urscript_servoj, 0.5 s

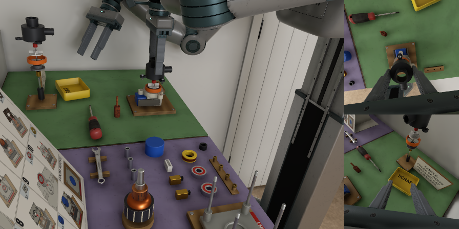R joints 23 22 8 99 47 -95 144, 674 -345 133, 47 40 -78, 64 -77 0, 54. L joints 74 -6 -91 90 75 -91 97, 474 -180 144, -1 1 -100, 0 -100 -1, 61. Torso joints 871. Base. Camera 734 712 484, -31 -82 -48, -95 30 10
servoj([0.4059, 0.3905, 0.1462, 1.7294, 0.8141, -1.6569, 2.5168]) # right
rq_move(148) # right
servoj([1.2988, -0.1095, -1.5870, 1.5716, 1.3050, -1.5881, 1.6843]) # left
rq_move(133) # left
set_torso([0.871])
set_base([0.000, 0.000, 0.0000])

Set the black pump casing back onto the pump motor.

servoj([0.4058, 0.3905, 0.1469, 1.7297, 0.8151, -1.6571, 2.5163]) # right
servoj([1.2674, -0.1156, -1.6334, 1.5378, 1.2690, -1.5340, 1.6713]) # left
rq_move(153) # left
set_base([0.000, 0.000, -0.0003])
